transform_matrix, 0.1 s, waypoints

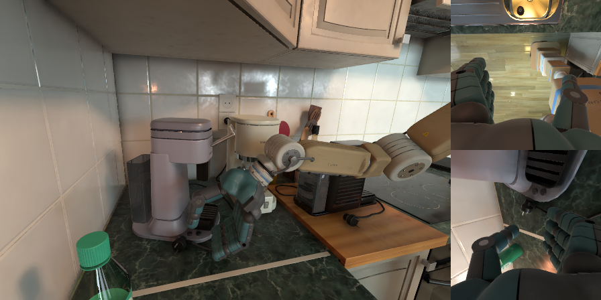R 719 -470 982, 68 -12 -72, -71 11 -69, 58, tips 0 -29 181, 43 55 184, 14 55 184, -14 55 184, -43 55 184. L 281 337 1435, 0 0 -100, 0 -100 0, 156, tips 0 97 180, 43 -93 183, 14 -93 183, -14 -93 183, -43 -93 183. Camera 789 -36 1291, -26 -93 -25, -97 26 2
right matrix: -0.164 -0.711 0.684 0.719 -0.986 0.113 -0.119 -0.470 0.007 -0.694 -0.720 0.982; gripper: 0.058; thumb: 0.000 -0.029 0.181; index: 0.043 0.055 0.184; middle: 0.014 0.055 0.184; ring: -0.014 0.055 0.184; little: -0.043 0.055 0.184
left matrix: 1.000 -0.001 -0.002 0.281 -0.001 -1.000 0.004 0.337 -0.002 -0.004 -1.000 1.435; gripper: 0.156; thumb: 0.000 0.097 0.180; index: 0.043 -0.093 0.183; middle: 0.014 -0.093 0.183; ring: -0.014 -0.093 0.183; little: -0.043 -0.093 0.183

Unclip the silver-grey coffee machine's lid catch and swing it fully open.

right matrix: -0.139 -0.679 0.721 0.732 -0.990 0.097 -0.100 -0.464 -0.002 -0.728 -0.686 0.984; thumb: 0.000 -0.030 0.181; index: 0.043 0.055 0.183; middle: 0.014 0.055 0.183; ring: -0.014 0.055 0.183; little: -0.043 0.055 0.183
left matrix: 1.000 -0.001 -0.001 0.282 -0.001 -1.000 0.003 0.337 -0.001 -0.003 -1.000 1.435
